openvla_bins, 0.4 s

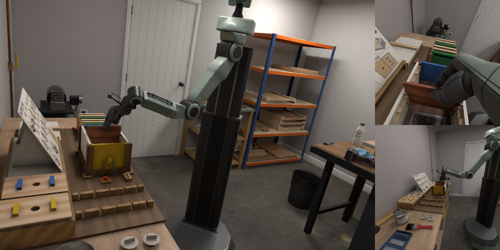R -414 11 1361, -53 84 11, -31 -31 90, 0, tips 20 47 148, 22 66 150, 8 54 76, -14 52 67. Base. Camera 679, 15 -94 -29

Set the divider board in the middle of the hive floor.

124 155 136 128 128 128 0 128 128 128 128 128 128 128 128 128 128 128 128 128 128 128
